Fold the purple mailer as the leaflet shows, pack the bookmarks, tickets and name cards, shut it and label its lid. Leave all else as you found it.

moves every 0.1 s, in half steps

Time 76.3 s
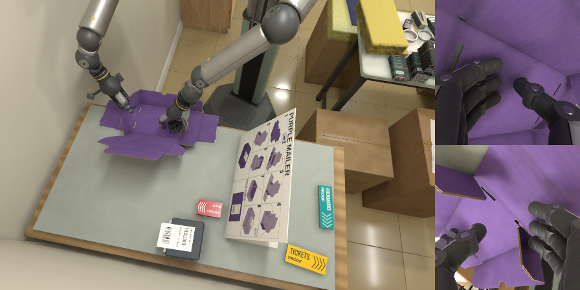C566 R412722389535590475446541574048t500466645i523532647m500532646r477532646e431618462 L456731370452587485417450474013t500516645i523486647m500486647r477486647e547620391

hold
R488464493 L500506498500500500500
R471430491 L500510498m500489503
R454424505 L502516500r500498500
R448440525t500498500i500502500m500502500r500502500 Li500486503m500493501r500502499
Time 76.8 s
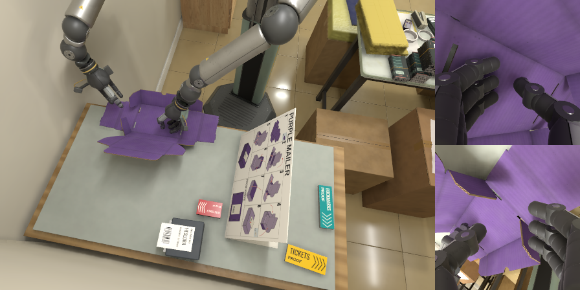C566 R404710389534591475446541574048t500466645i523532647m500532646r477532646e428611463 L455731370453587484417450474016t500516645i523483648m500483648r477483648e547619390

R452462549492496508500t500495500i500506500m500505500r500506500 Li500487503m500494501r500502499
R463482567483490516500t500491500i500509500m500509500r500509500 Lr500502499
R473498575477486524500t500489500i500511500m500511500r500511500e424480628 Li500487503m500494502r500502499
R488518567473482531500t500488500i500512500m500512500r500512500e445496629 Li500487503
R499530562467480535500t500487500i500512500m500512500r500512500 Li500488503m500495502
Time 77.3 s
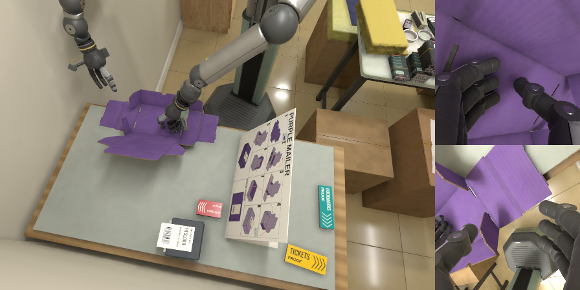C566 R396708405521591464432541561069t500456645i523543647m500543646r477543647e412604491 L455731370453587483417450474015t500516645i523483647m500483647r477485647e547619390

R501546564461476541500t500487500i500512500m500512500r500512500 Lm500495501
R499566572454472546500 Li500489503m500496501
R498572568456474546500
R498566550461478541500 Li500489503
R499560531466480537500e510550516 Lm500496501
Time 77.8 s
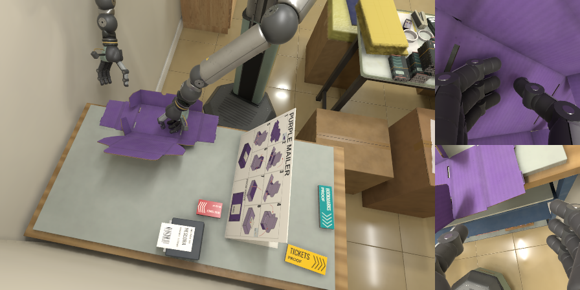C566 R395725422498573432406522526093t500444645i523554647m500555646r477555647e409612519 L455731370453587484417450474015t500516645i523484647m500484647r477485647e547619390

R500564516463490534500e516564482 Li500490503
R496568499456506529500e532600461 Lm500497501
R496572491453516526500e555634445 Li500490503
R498564476461516518500e570636442
R501550461472512511500e577618446 Li500490503
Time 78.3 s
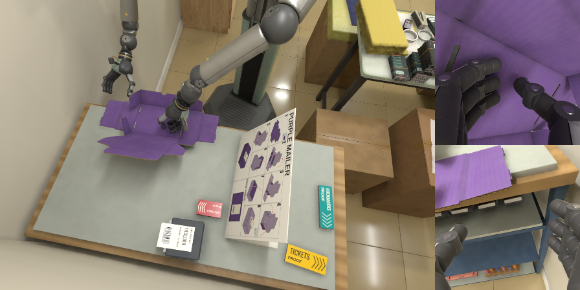C566 R393740420480545413404509527094t500444645i523554647m500555646r477555647e419638509 L455731370453587484417450474014t500516645i523485647m500485647r477485647e547619391

R501528471485506506500e553574464 Lm500497502e503520505
R503508489
R503502497498502500500
Li500490503
R502500500
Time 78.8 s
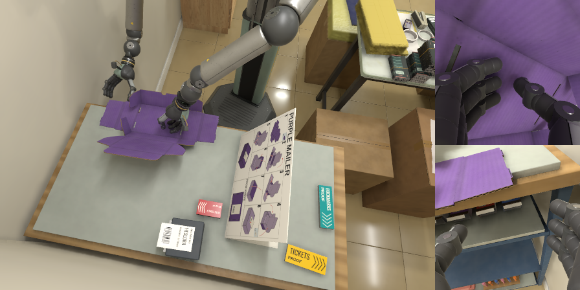C566 R393744417476537410405508529094t500444645i523554647m500555646r477555647e426648505 L455731370453587484417450474013t500516645i523485646m500486647r477486646e548620390

R501498496
R500498482 L504516501
R498500466 L504520501
R498500457 Li500490504
R496496460 L502520500m500495502
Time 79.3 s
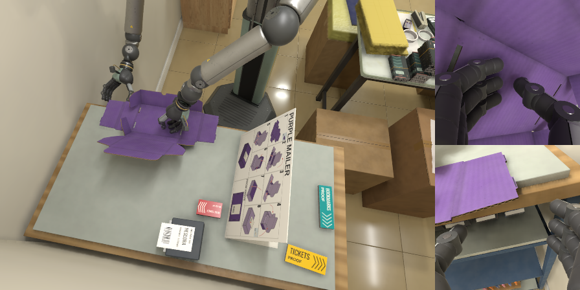C566 R392744411476537410405508529094t500444645i523554647m500555646r477555647e428649501 L456732370453587484417450474011t500516645i523486646m500487646r477487646e548621391

R494474468504498501500 Lm500494502r500498501
R492452483509494504500
R497438488510492506500 Li500488504m500493502r500497501
R507438486511490503500 Li500487505
R519444477513480495500 Lm500492503r500496502
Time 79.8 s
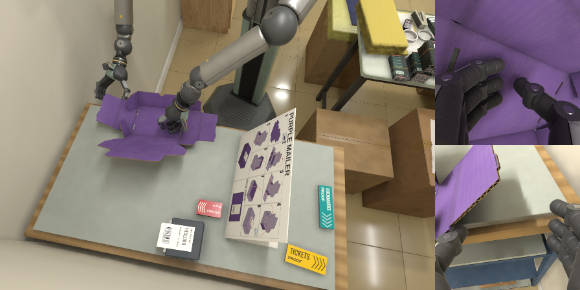C566 R391731405481544412403503522093t500444645i523554647m500555646r477555647e418634502 L455732369453587484417450474011t500516645i523488646m500488646r477488646e547621391

R530450470513470486500 Li500486505m500491503r500495502
R539462468516466482500 Li500485505r500494502
R542474469518468481500 Li500484505m500490503
R540482470517472484500t500498500 Lr500493502
R535490475515476486500 Li500483504m500489503
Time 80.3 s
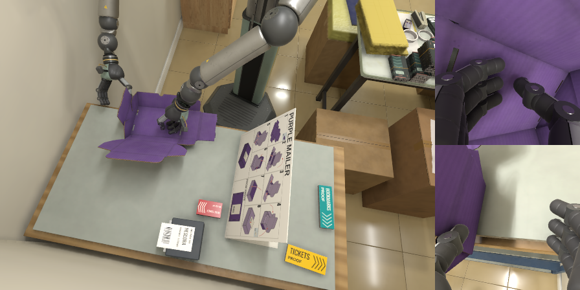C566 R400724398511556418401516498092t500445645i523554647m500555646r477555647e414621497 L455732369452586484418450474011t500516645i523488646m500488646r477488646e548621391

R521496486510486491500 Lr500493502
R507498496501496498500t500496499 Li500483505r500492503
R488504511493510506500 Li500483505m500489504
R473506523488522511500 Li500482505
R467508527487526514500t500496499 Lm500489504r500492503
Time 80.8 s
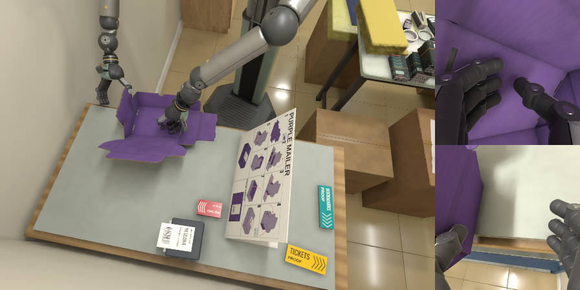C566 R399724399507555417401514501094t500443645i523554647m500555646r477555647e414622498 L455731369452586484418449474012t500516645i523487647m500486647r477486647e548621391

R471512526487524514500 Lm500489503
R477514522489522513500 Li500482504m500489503r500492502
R482516519489522513500
R485520516490518511500t500499500
R487522514493514506500t500500501 Lm500489503
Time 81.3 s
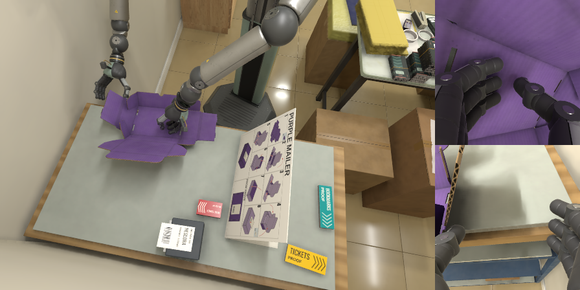C566 R392729404485546412402504519096t500441644i523554647m500555646r477555647e416629503 L455731369452586484418449474013t500516645i523486647m500486647r477486647e548621391

R488522509493512506500t500501501
R492524508495510505500t500502501 Lr500492502
R495516505
R500504500498502500500 Lm500488503
Rt500501500 Li500482503
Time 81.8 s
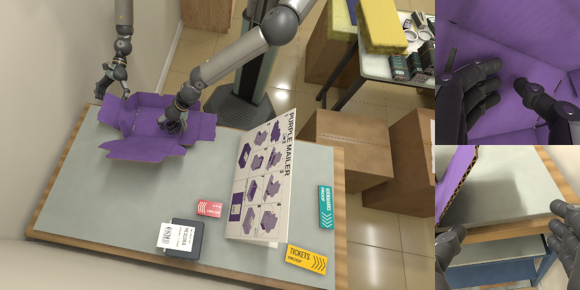C566 R390733406479543412403503524095t500443645i523554647m500555646r477555647e419635502 L454731369452586484418449474013t500516645i523486647m500486647r477486646e548621391

hold
R500498508t500502500i500499500m500497500r500498500
R500498541t500505500i500495500m500494500r500495500 Li500482504
R499494570501502498500t500508500i500492500m500491500r500491500e483476539
R509474562510514483500t500511500i500489500m500489500r500489500e467440543
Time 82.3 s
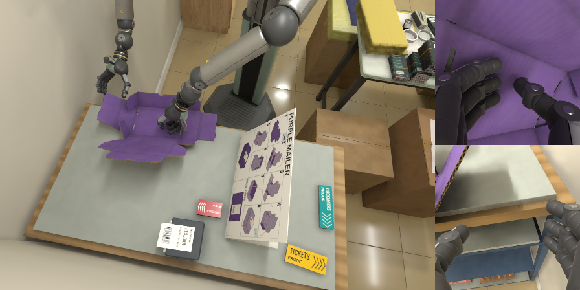C566 R390732416478545413404505527083t500448645i523549647m500548646r477549647e417633507 L454731369452586484418449474013t500516645i523485646m500486646r477486646e548621391

R520452532520528466500t500509500i500489500m500488500r500489500
R536426512528536454500t500507500i500488500m500488500r500488500
R547408505531540449500t500506500i500488500m500488500r500488500 Lr500492503
R555416497529538452500t500506500i500488500m500488500r500488500
R558444486526534456500t500508500i500488500m500488500r500488500
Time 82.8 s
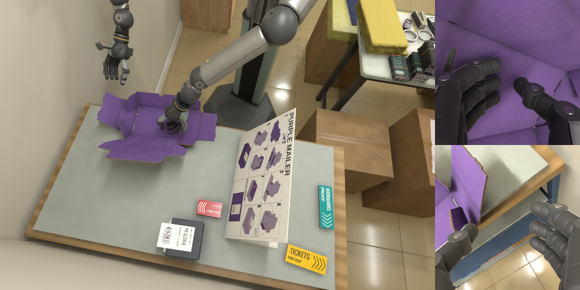C566 R401714419477573436427531561056t500458645i523532647m500531646r477532647e409608521 L454731369452586484418449474013t500516645i523485646m500485646r477485647e548621391

R565460455525530459500t500509500i500488500m500488500r500488500
R574468426524528463500t500511500i500488500m500488500r500488500
R582474399522528466500t500512500i500488500m500489500r500488500e514484365
R587478386522528466500t500512500i500494500m500495500r500495500
R584478382522528466500t500513500i500494500m500495500r500495500
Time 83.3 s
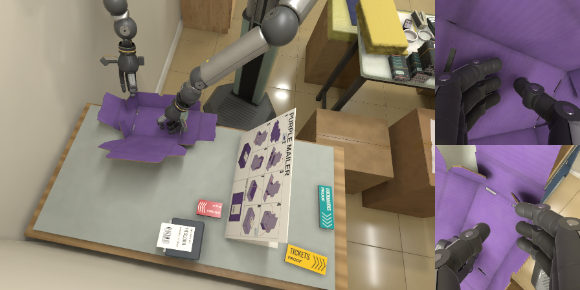C566 R422707396490590457459536584027t500472645i523517647m500517646r477517647e411603494 L454731369452586484418449474013t500516645i523485646m500485647r477485647e548621391

R578484390522528466500t500513500i500497500 L512518507t500501500i500481504m500487503r500491502
R562488409522528466500t500504498i500497499r500497499 L514474507t500505500i500477504m500483503r500487502e523494484
R546492429520528466500t500502500i500499500m500499500r500499500 L516418506t500508500i500473503m500478502r500482502e540456461
R529506460514520474500t500503500r500499500 L515404501502488501500t500511500i500481499m500487499r500489499
R516524488509512485500t500504499i500498499m500498499r500498499 L521434503506472499500t500512500i500499497m500496498
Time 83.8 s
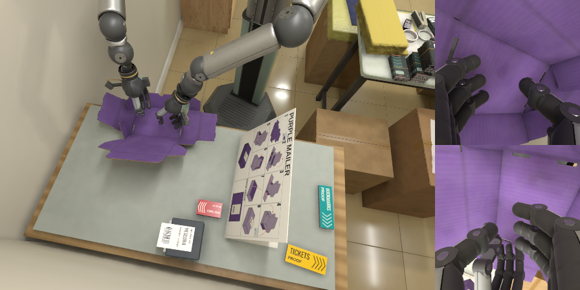C566 R434706377508596473488528595017t500480645i523515647m500514646r477515647e425606466 L457719369453587484418450471038t500522645i523462650m500467649r477471648e554613384

R502556501t500512496i500494498m500494498r500494498 L542470504510452498500t500511500i500505497m500500498r500497498
R499588504500502498500t500502500i500501500m500501500r500500501 L562490499514434497500i500507498m500501499
R501594504t500502500i500499500m500500501r500500501 L580502491516426496500
R502578500t500497502i500503501m500503501r500503501 L591504484516424496500
R502562500 L591504478516422496500
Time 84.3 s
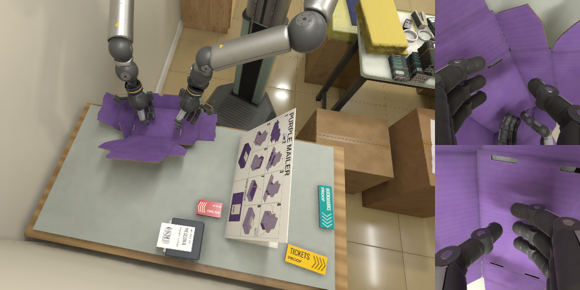C566 R434728377510596474491527596011t500485644i523513646m500514646r477514647e432618461 L477716366472591470455460420048t500533645i523467646m500467647r477468646e563615380

R504546501 L580506472515422494500
R503532503 L552508460513436495500
R499524504 L526512446510454498500
R499522504i500504502 L502522442506472499500
Ri500506503m500503502 L487534446
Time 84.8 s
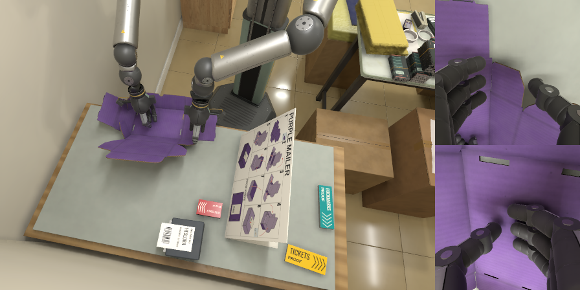C566 R434733377509596473491528596010t500484645i523509644m500511644r477512645e436623459 L487719355488594469494468405048t500533645i523468646m500467647r477468646e562619382

R500518500i500508504m500505503 L476546463
Ri500509505r500503502 L471554484
Ri500510506m500507504r500504502 L479538499
Ri500511506m500507504 L492512500
Ri500512506m500508504r500504502 L500502498
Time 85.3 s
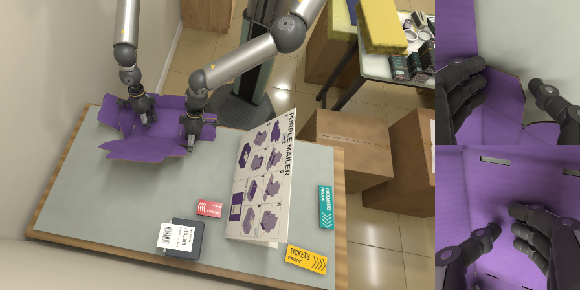C566 R434732377509596473491527596010t500484645i523510644m500512645r477513646e436623459 L482729351489594469494468405048t500533645i523468646m500467647r477468646e554625388

Ri500513506m500508504r500504502
Ri500514506m500508504 L500500500
Ri500514506m500509504
Ri500515506r500504501 L499500506
Ri500516506 L504498526
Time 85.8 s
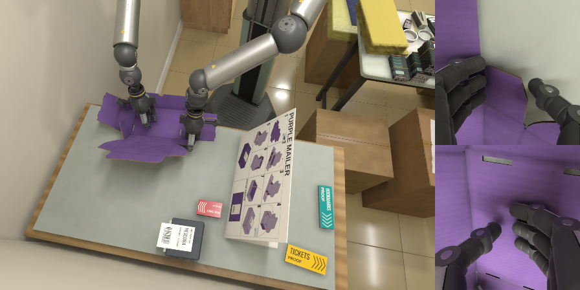C566 R434732376509596473491527596012t500484645i523511645m500513646r477515647e436623459 L482729352488594469494468405048t500533645i523468646m500467647r477468646e554625388

Ri500516506m500509504 L506496542e508492492
Ri500517506 L501494545e503492495
L491492546
Ri500517505m500509503 L478494543
Rr500501500 L465496535
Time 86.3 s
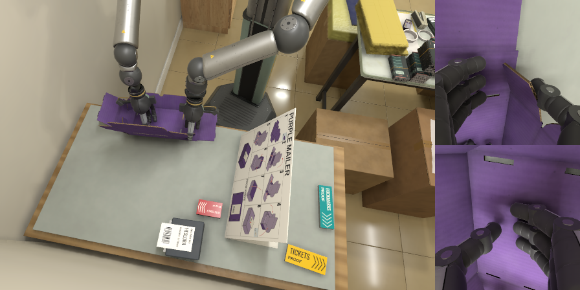C566 R434732376509596473491527596013t500484645i523513646m500514647r477516647e436623459 L480727364488594469494468405049t500535645i523468646m500467647r477468646e555624387

Ri500518506 L458498529
Rr500500501 L454498522500500498500
Ri500518506r500499500 L450496514
Ri500519506 L448496505t500498500
Rr500498499 L447498494
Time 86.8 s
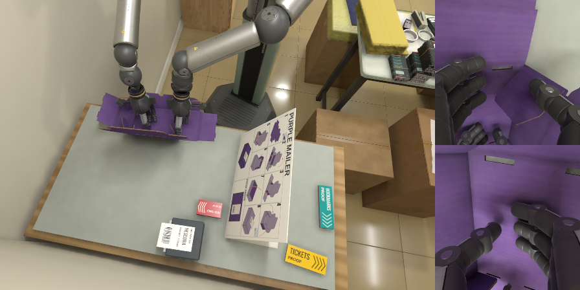C566 R434732376508596473491528596013t500484645i523513646m500515647r477516647e436623459 L469726368489594469494468405049t500534645i523468646m500467647r477468646e543625396

L459498494
Ri500520506 L494500499
L523500503
Ri500521506 L539496501
L541474498t500501500
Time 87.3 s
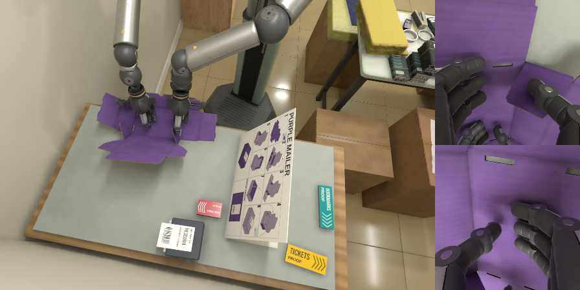C566 R434732376508596473491528596013t500484645i523513646m500515647r477515646e436623459 L470725368489594468494468406047t500532645i523468646m500467647r477468646e543625396

L532426496
Ri500521506 L535406510
Ri500522506 L565442546497500495500
L590488573494500491500e546490470
L589512579494500491500e522480482
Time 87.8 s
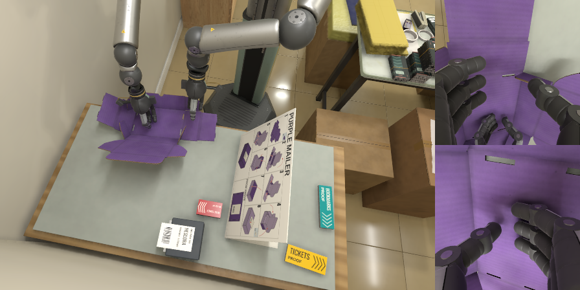C566 R434732376508596473491528596014t500484645i523513646m500515647r477515646e436623459 L487711379491593465493464407048t500533645i523468646m500467647r477468646e557617384

L579518569494500491500e498466492
Ri500523506 L562524559494498491500e478468503
Rm500507503 L547534550494498493500e470488513
L532554539497500495500e478520518
L517568527499500496500e484536518
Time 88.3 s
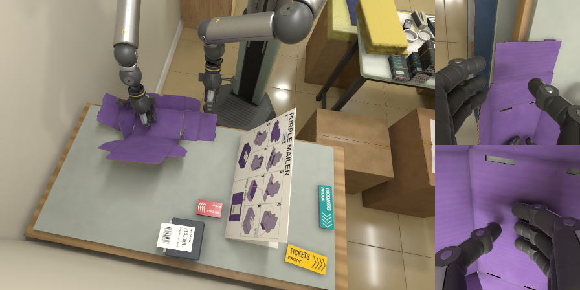C566 R434732376509596473491528596014t500484645i523514646m500515647r477515646e436623459 L501721392496592460491460409048t500533645i523468646m500467647r477468646e553613385

L497568511
Ri500524506 L482552502
Rm500506503 L487526499
L496506499
hold
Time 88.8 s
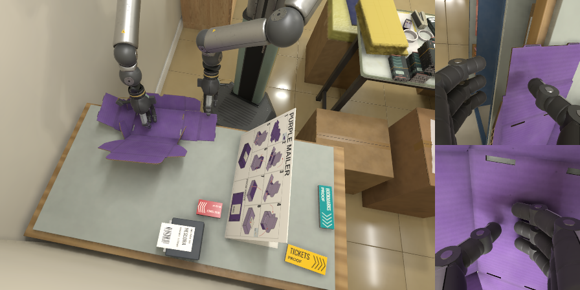C566 R434732376509596473491528596014t500484645i523514646m500515647r477515646e436622459 L499730393497591460491460409048t500533645i523468646m500467647r477468646e550620389

Rm500506502
Ri500525506 L500500498
hold
L495500497
Rm500505502
hold
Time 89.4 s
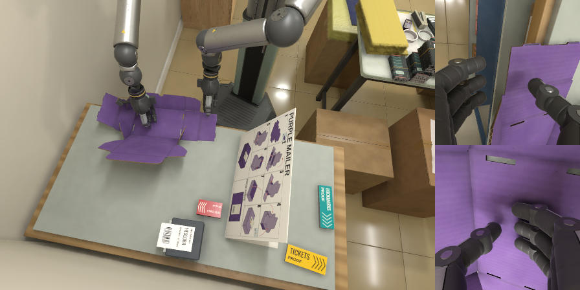C566 R434732376508596473491528596014t500484645i523514646m500515647r477515646e436622459 L499730393497592460491460409048t500533645i523468646m500467647r477468646e550620389

Ri500526506
hold
L498502499
Rm500504502 L477500497
L449498494
L453490483501510504500
L475482467503522505500
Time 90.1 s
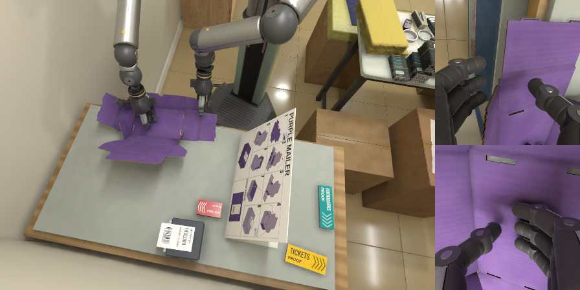C566 R434732376508596473491528596014t500484645i523514646m500515647r477515646e436622459 L491729391494592460489460409048t500533645i523468646m500467647r477468646e547619391

L487476456504532509500
Rm500503502 L485474456505542511500
L476476461505546511500
L467478467503546512500r500502500
Ri500527506 L458480473503546512500r500503500e526468481
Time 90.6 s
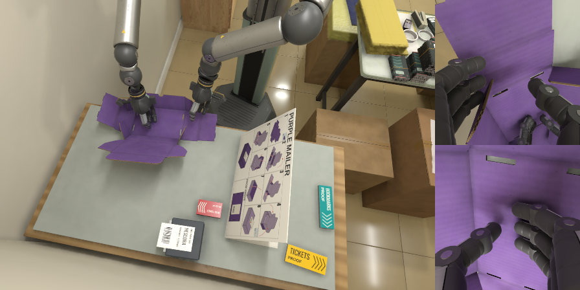C566 R434732376508596473491528596014t500484645i523514646m500515647r477515646e436622459 L485723381473592470459461417048t500533645i523468646m500467647r477466647e559610381

L456482480502544508500r500504500
L451486485499544504500e505492497
L449490492498544500500e497508503
Rm500502501 L449496500498544499500r500504499e480506511
L448498507497544497500e469506516
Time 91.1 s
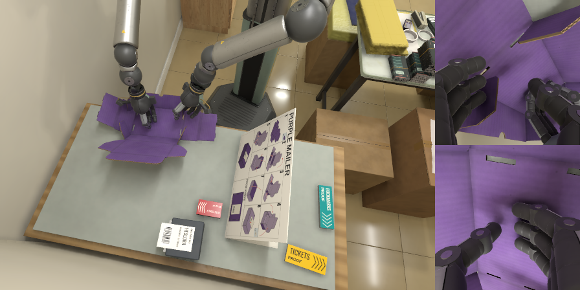C566 R434732376508596473491528596014t500484645i523514646m500515647r477515646e436622459 L471720378461591484430460441048t500533645i523468646m500467647r477468647e558607381

L450502512497544497500e467514518
L453506518495544495500e466510523
L461506518495536497500
Rm500501501 L471508515496524499500
L498508499500500502500r500501500
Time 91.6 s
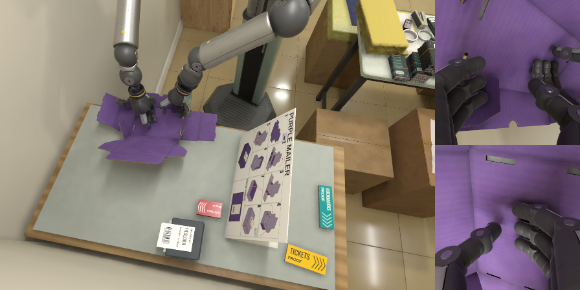C566 R434732376508596473491528596014t500484645i523514646m500515647r477515646e436622459 L460721383461592494413461471048t500533645i523468646m500467647r477469646e549609387

L527506477505474503500
L543506467505460503500
L547506472505456503500r500499500
L553500491503466503500
Rm500501501 L562490509502480501500r500498500
